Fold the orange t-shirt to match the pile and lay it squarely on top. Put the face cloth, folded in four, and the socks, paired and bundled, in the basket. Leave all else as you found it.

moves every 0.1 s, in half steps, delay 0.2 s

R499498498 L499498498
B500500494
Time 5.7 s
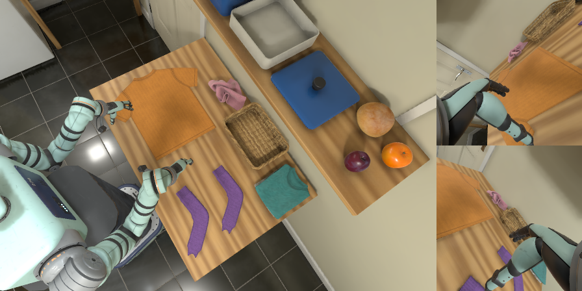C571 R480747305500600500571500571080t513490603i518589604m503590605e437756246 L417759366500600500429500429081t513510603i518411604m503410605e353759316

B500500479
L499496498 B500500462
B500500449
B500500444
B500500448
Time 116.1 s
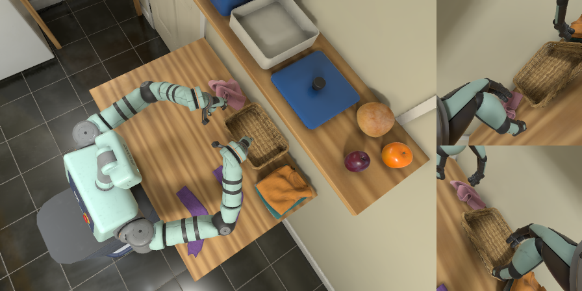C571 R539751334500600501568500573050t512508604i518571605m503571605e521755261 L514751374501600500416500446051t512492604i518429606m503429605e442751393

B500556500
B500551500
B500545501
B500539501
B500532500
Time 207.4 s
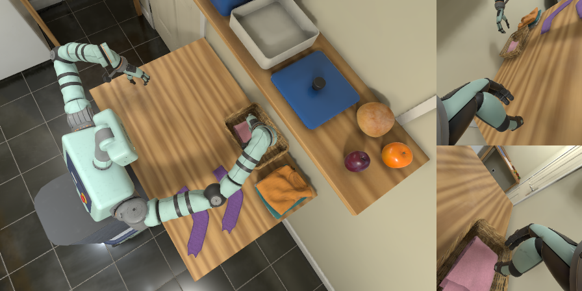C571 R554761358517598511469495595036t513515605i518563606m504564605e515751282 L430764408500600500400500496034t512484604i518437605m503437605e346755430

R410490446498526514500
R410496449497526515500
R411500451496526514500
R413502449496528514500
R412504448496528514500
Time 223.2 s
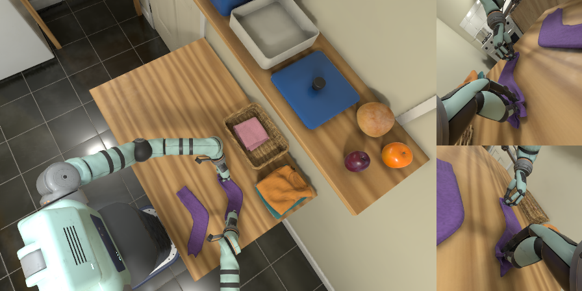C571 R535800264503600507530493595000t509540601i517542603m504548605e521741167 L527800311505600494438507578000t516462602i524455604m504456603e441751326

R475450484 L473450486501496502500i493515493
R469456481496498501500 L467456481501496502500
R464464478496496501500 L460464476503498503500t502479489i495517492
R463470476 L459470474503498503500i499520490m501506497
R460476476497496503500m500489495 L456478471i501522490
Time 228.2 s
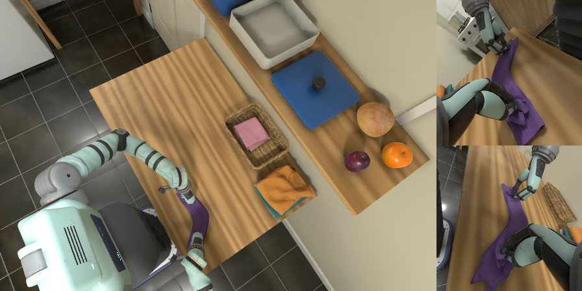C571 R498799239496598483523518596000t508541601i519540603m502549606e519738156 L487799286488599513434483573000t516460601i518451606m504459603e418758338

R495498491510498497500t505485503i499511501m501504500 L494498505492500493500t497513502i500496500m500492501
R497498493510498497500t501493501i500506501 L494498505492500493500t499507500i500496500
R498498494509500498500i500503500m500504500 L494498505492500493500t500504500i500496500m500496500
R498498494507500499500t499497500i500503500m500505500 L494498505495500494500t501503500i500495500m500496500
R495500494506500498500i500503500 L494498505496500495500t500503500
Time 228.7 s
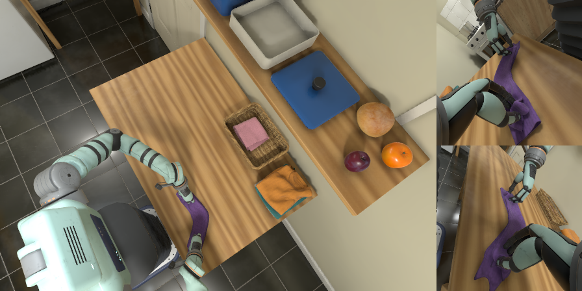C571 R497799238499600493523507597018t514524605i517555606m504553605e515738149 L486799287495600505433493574017t512476604i518447605m503446605e411760339

R495500494506500498500t500496500i500503500m500503500 L493498503496500495500t500505500i500495500m500496500
R498498494506500498500t500496500i500503500m500503500 L493498503497500497500m500496500
R498498494506500498500t500496500i500503500m500504500 L494498505496500498500t500505500i500496500m500496500
R497498493504500499500t500496500i500504500m500504500 L494498505495500497500i500496500m500496500
R497496493504500499500m500503500 L494498505496500495500t500505500i500495500m500496500
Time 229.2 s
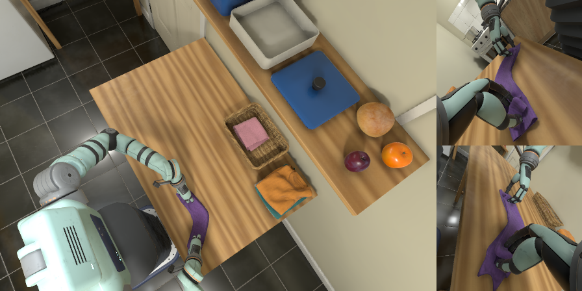C571 R497799236500600499523501597028t513519605i517560605m504560605e512738144 L484799288499600501433499574030t512482604i518440605m503439605e406762339

R497498493506500498500t500495500i500504500m500504500 L494498505496500495500m500496500
R496498495
L497498500499500498500
Ri500501500
hold
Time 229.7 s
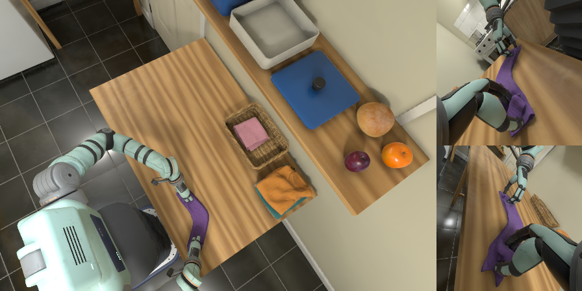C571 R497799235501600503523497597039t513513605i517565605m504565605e510737142 L483799289502600498433503574039t512486604i518435605m503435605e403762340

hold
R498498501506502501500
R500498503509502498500
R500498503510500497500
R498500504510500497500
hold
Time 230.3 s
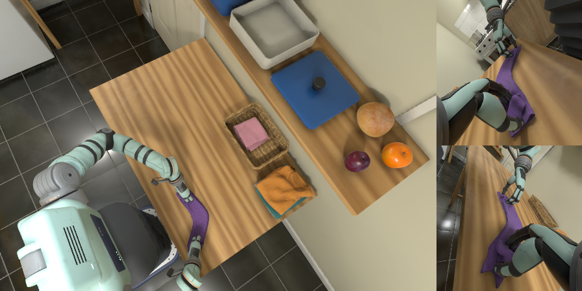C571 R497799235501600506524494597039t513513605i518565605m504565605e509738141 L484799289503600498433503574039t512486604i518435605m503434605e403762340

hold
hold
hold
R497500500
R497504500
R498506501
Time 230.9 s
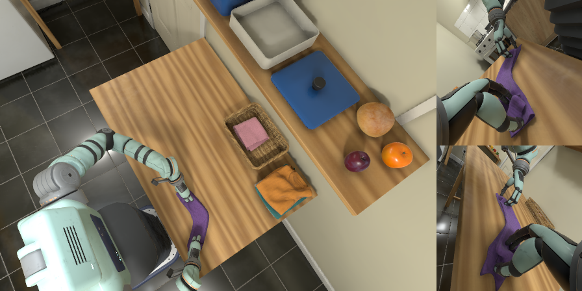C571 R497800236503599510524489597039t513513605i518565605m504565605e508739139 L484799289502600498433503574039t512486604i518435605m503434605e403762340

R500508500
Rt501501500 L498498501
R500504500
hold
R500502500503500500500
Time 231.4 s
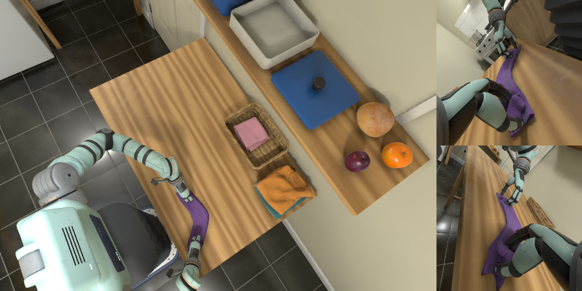C571 R497800236503599510524490597039t512513605i518565605m504565605e508739140 L483799289503600498433503574039t512486604i518435605m503434605e403762340

Rt501501500
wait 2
Rt500503500i500498500m500498500
R498502501t500505500i500497500m500499500
R498502504t500502500i500498500m500499500
R499502506t500503500i500497500m500499500
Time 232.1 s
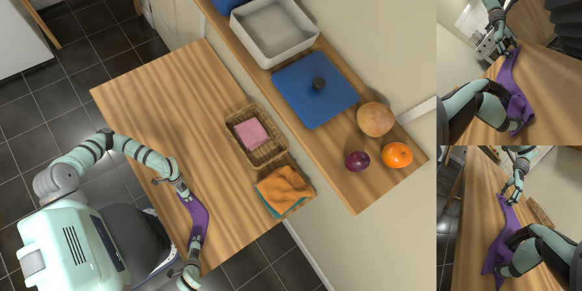C571 R497800236502599510524489597037t512514604i517563605m504564605e508739140 L483799289503600498433503574039t512486604i518435605m503434605e403762340

R501502504t501514498i500491498m500495499
R501502504t502525494i500484496m500491498
R499502506t503529490i500482494m500489497
R499498506t503521491i499485495m500490497
R498498504t502512495m500492498
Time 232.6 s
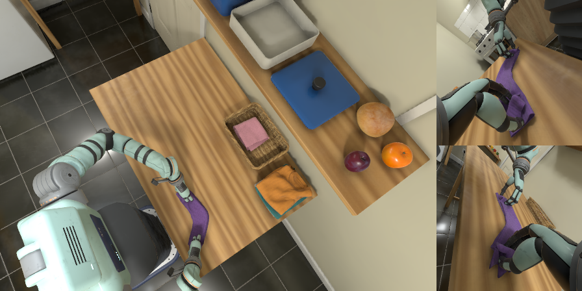C571 R497801237502599511524489597011t513531601i518551603m504558604e508740140 L483799289502600498433503574039t512486604i518435605m503434605e403762340

R498500504t501512496i499489497
R498502504t502512495i500488496m500495500
R501502504t502514494i500486495m500495499
R501502504t502515493i500485495m500494499
R499502506t502516492i500485494m500494498
